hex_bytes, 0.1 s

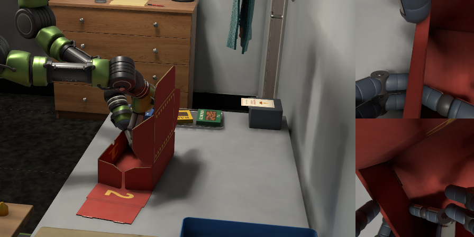R -61 628 1383, 14 98 10, -59 16 -79, 71, tips 0 -47 142, 12 41 143, -12 41 143. L -74 690 1425, 58 81 -8, -19 4 -98, 4, tips 0 10 129, 12 -11 131, -12 -12 132. Camera 1486, 1 38 92, 100 -3 0

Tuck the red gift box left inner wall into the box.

80080680F80080080090380080C803800800800800800800800800800800800800FFF800800800800800800800800800
